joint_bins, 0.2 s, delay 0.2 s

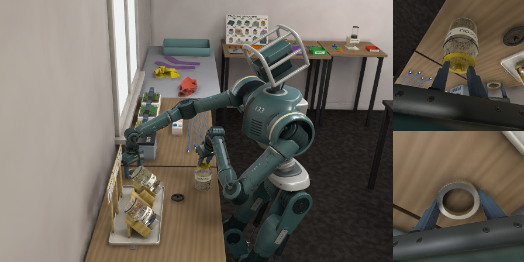R joints 68 26 -84 37 -99 73 -113, 600 -313 15, 0 0 -100, 83 56 -1, 73. L joints 45 6 -72 116 44 -92 17, 295 -120 144, 11 -42 -90, 97 25 0, 34. Torso joints 427. Base. Camera 848 1614 1193, -26 -86 -44, -96 27 2

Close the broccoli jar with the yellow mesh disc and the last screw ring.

137 142 128 157 127 140 142 143 132 130 143 138 143 116 135 171 128 128 128 128
